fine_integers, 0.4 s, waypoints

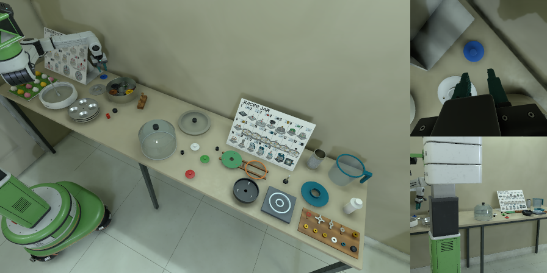R 864 109 925, 13 18 -98, 82 -57 0, 32. Base. Camera -107 -1141 1977, 57 24 -79, 44 -90 4
86400,10906,92530,-26805,-13983,-3000,3228,0,0,0

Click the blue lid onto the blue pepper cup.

87853,14847,87941,-24297,-16215,-4166,3228,-3,22,3
